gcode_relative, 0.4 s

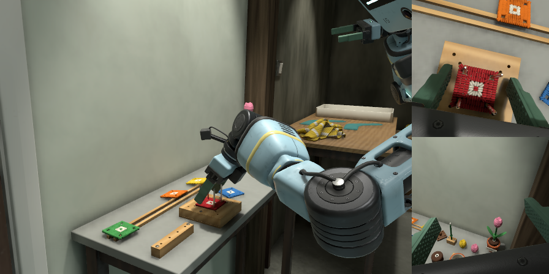R 387 -319 480, 94 29 -17, 33 -89 30, 110. L 588 269 54, 53 -2 -85, -4 -100 0, 72. Camera 234 955 362, 46 -86 -21, -88 -47 1

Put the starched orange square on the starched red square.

T1 G91 G1 X-0.1 Y-0.3 Z0.0
T2 G91 G1 X82.0 Y-24.7 Z9.0 A0.1 B3.4 C0.8 S71.8
